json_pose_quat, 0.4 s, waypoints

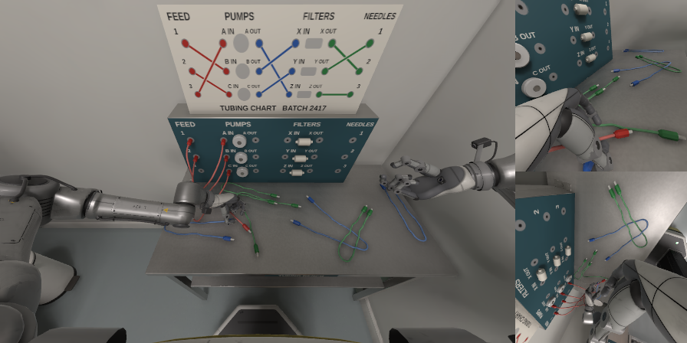R 455 -348 355, 34 94 11, 0 12 -99, 17, tips 16 28 122, 17 74 123, 7 47 80, -11 43 71. L 484 80 47, -29 -32 -90, -74 67 0, 17, tips 16 -28 122, 17 -74 123, 7 -47 80, -11 -44 71. Base. Head 0 46. Camera 134 -2 686, 69 0 -72, 0 -100 0
{"right": {"position": [0.455, -0.348, 0.355], "rotation": [0.736, -0.655, 0.129, -0.112], "gripper": 0.017, "thumb": [0.016, 0.028, 0.122], "index": [0.017, 0.074, 0.123], "middle": [0.007, 0.047, 0.080], "ring": [-0.011, 0.043, 0.071]}, "left": {"position": [0.484, 0.080, 0.047], "rotation": [0.205, 0.395, -0.891, 0.090], "gripper": 0.017, "thumb": [0.016, -0.028, 0.122], "index": [0.017, -0.074, 0.123], "middle": [0.007, -0.047, 0.080], "ring": [-0.011, -0.044, 0.071]}, "base": [0.000, 0.000, 0.000], "head": [0.001, 0.802]}

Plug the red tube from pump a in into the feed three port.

{"right": {"position": [0.445, -0.361, 0.340], "rotation": [0.700, -0.698, 0.112, -0.106], "gripper": 0.018, "thumb": [0.016, 0.027, 0.123], "middle": [0.007, 0.047, 0.081], "ring": [-0.011, 0.043, 0.072]}, "left": {"rotation": [0.204, 0.395, -0.891, 0.089], "thumb": [0.016, -0.027, 0.122], "middle": [0.007, -0.048, 0.080]}}
